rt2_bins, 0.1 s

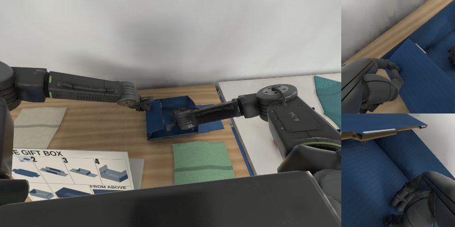R 469 -65 15, 0 0 -100, 98 22 0, 14, tips 13 27 105, 18 53 106, 4 53 105, -10 53 102, -23 55 92. L 468 75 115, -32 -16 -93, -95 0 32, 0, tips 27 -66 79, 26 -93 101, 5 -34 54, -8 -31 49, -19 -31 46. Base. Head -6 57. Camera 119 -7 649, 54 -5 -84, -10 -99 0

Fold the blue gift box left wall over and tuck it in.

0 128 127 134 128 128 128 146 128 124 128 128 132 128 128 130 128 128 130 128 128 130 128 129 128 128 128 128 128 255 128 128 128 128 128 128 128 128 128 128 128 128 128 128 128 128 128 128 128 128
